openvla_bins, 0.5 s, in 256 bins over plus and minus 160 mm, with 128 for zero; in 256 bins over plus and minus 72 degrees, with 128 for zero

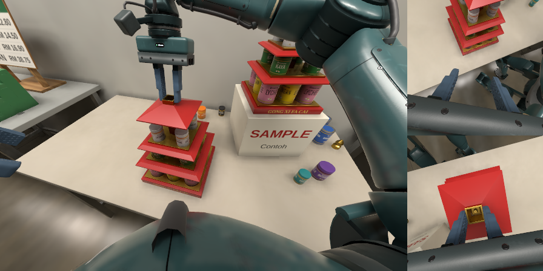R -84 -98 341, -5 85 53, -96 -18 20, 29. L -271 21 186, 38 40 83, 64 53 -55, 60. Base. Head -10 44. Camera 1200, 0 -72 -69

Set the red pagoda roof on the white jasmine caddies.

128 143 142 128 128 128 41 128 128 128 128 128 128 138 128 128 128 128 128
